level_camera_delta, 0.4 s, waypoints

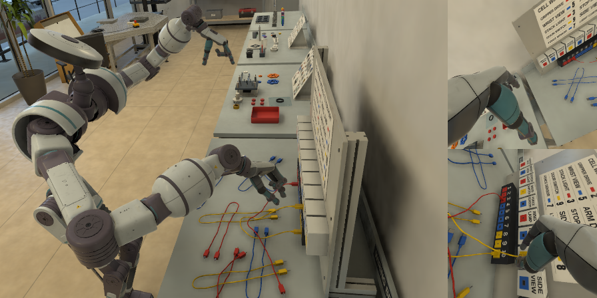R 140 772 979, 52 77 -36, 64 -7 77, 9, tips 22 37 153, 23 79 155, 9 55 93. L -60 519 1755, 0 100 0, -99 0 14, 85, tips 21 14 152, 22 -129 153, 8 -54 93. Base. Camera 1830, -3 50 86, 100 6 0

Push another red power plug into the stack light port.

R469566357499531499501t500500500i501500500m500500500 L500501500500500500499t500500500i500500500m500500500
